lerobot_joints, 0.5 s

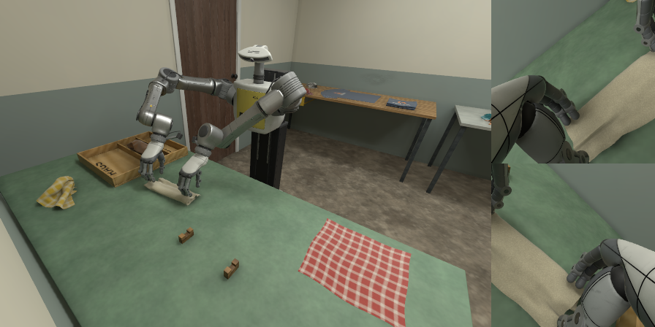R joints 101 37 -107 67 -88 38 -138, 768 -37 867, 0 0 -100, 96 27 0, 47, tips 13 19 134, 25 82 135, 7 83 135, -11 83 132. L joints 106 50 -123 104 56 -43 100, 736 157 868, -1 0 -100, -100 -4 1, 46, tips 13 -20 134, 25 -82 135, 7 -82 135, -12 -82 131. Torso joints 603. Base. Camera 1196 766 1410, -70 -52 -50, -61 79 3
{"right_j1.pos": 100.9, "right_j2.pos": 36.6, "right_j3.pos": -107.5, "right_j4.pos": 67.2, "right_j5.pos": -87.6, "right_j6.pos": 38.4, "right_j7.pos": -138.3, "right_grip.pos": 46, "right_thumb_x.pos": 13.4, "right_thumb_y.pos": 19.0, "right_thumb_z.pos": 133.8, "right_index_x.pos": 24.9, "right_index_y.pos": 82.5, "right_index_z.pos": 135.2, "right_middle_x.pos": 6.6, "right_middle_y.pos": 82.6, "right_middle_z.pos": 135.2, "right_ring_x.pos": -11.4, "right_ring_y.pos": 83.2, "right_ring_z.pos": 131.6, "left_j1.pos": 106.4, "left_j2.pos": 49.9, "left_j3.pos": -122.7, "left_j4.pos": 104.1, "left_j5.pos": 56.3, "left_j6.pos": -42.6, "left_j7.pos": 99.9, "left_grip.pos": 45, "left_thumb_x.pos": 13.5, "left_thumb_y.pos": -19.6, "left_thumb_z.pos": 134.0, "left_index_x.pos": 24.7, "left_index_y.pos": -81.6, "left_index_z.pos": 135.1, "left_middle_x.pos": 6.5, "left_middle_y.pos": -82.3, "left_middle_z.pos": 135.5, "left_ring_x.pos": -11.8, "left_ring_y.pos": -82.2, "left_ring_z.pos": 131.5, "t1.pos": 602.9, "forward.pos": 0.0, "left.pos": 0.0, "turn_left.pos": 0.0}

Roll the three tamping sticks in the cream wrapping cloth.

{"right_j1.pos": 99.7, "right_j2.pos": 34.9, "right_j3.pos": -107.0, "right_j4.pos": 62.0, "right_j5.pos": -87.2, "right_j6.pos": 38.4, "right_j7.pos": -139.0, "right_grip.pos": 68, "right_thumb_x.pos": 11.8, "right_thumb_y.pos": 7.1, "right_thumb_z.pos": 133.9, "right_index_x.pos": 24.9, "right_index_y.pos": 94.0, "right_index_z.pos": 135.2, "right_middle_x.pos": 6.6, "right_middle_y.pos": 94.2, "right_middle_z.pos": 135.2, "right_ring_x.pos": -11.4, "right_ring_y.pos": 94.8, "right_ring_z.pos": 131.6, "left_j1.pos": 106.0, "left_j2.pos": 48.8, "left_j3.pos": -123.2, "left_j4.pos": 100.9, "left_j5.pos": 56.8, "left_j6.pos": -43.5, "left_j7.pos": 102.2, "left_grip.pos": 67, "left_thumb_x.pos": 11.9, "left_thumb_y.pos": -7.9, "left_thumb_z.pos": 134.0, "left_index_x.pos": 24.7, "left_index_y.pos": -94.7, "left_index_z.pos": 135.1, "left_middle_x.pos": 6.6, "left_middle_y.pos": -94.3, "left_middle_z.pos": 135.5, "left_ring_x.pos": -11.8, "left_ring_y.pos": -93.8, "left_ring_z.pos": 131.5, "t1.pos": 603.7, "forward.pos": 0.2, "left.pos": 0.0, "turn_left.pos": 0.0}
